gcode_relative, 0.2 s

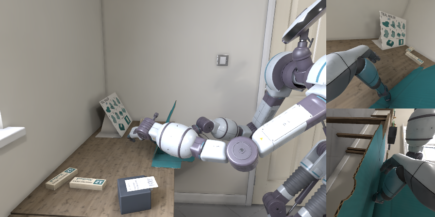R 709 -204 800, 82 -28 -50, 36 93 7, 90, tips 20 3 153, 31 114 154, 6 113 154. L 858 -197 848, -33 -64 -70, -89 46 0, 119, tips 20 15 151, 30 -130 154, 6 -130 154. Base. Camera 794 1027 1333, -3 -97 -24, -100 3 1

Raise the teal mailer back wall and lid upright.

T1 G91 G1 X0.0 Y0.0 Z0.0 A0.0 B0.0 C0.0 S92.0
T1 M100 (index) -0.6 -0.6 1.0
T2 G91 G1 X-16.2 Y1.8 Z-4.6 A1.1 B-0.9 C-0.1 S119.0
